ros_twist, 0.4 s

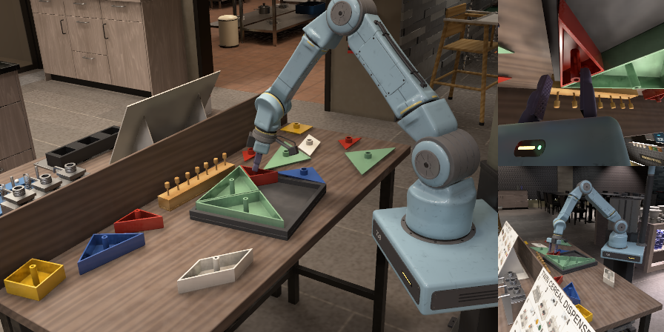R 437 -383 866, 28 -6 -96, 20 98 0, 42. Base. Camera 615 1082 1530, -10 -91 -41, -99 13 -4

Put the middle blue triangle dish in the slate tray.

twist: {linear: {x: 0.005, y: 0.006, z: 0.052}, angular: {x: 0.00, y: 0.00, z: 0.00}}
gripper: {position: 0.050}
cmd_vel: {linear: {x: 0.000, y: 0.000}, angular: {z: 0.000}}
